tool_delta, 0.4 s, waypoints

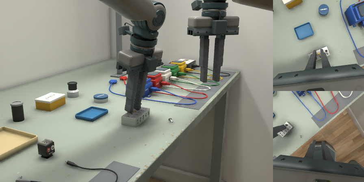R 205 203 827, 0 100 0, 97 0 23, 27. L -11 281 805, -15 98 16, 66 -2 75, 19. Camera 1041, 0 28 96, 100 0 0

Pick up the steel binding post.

R500500500 L502500491500500501505
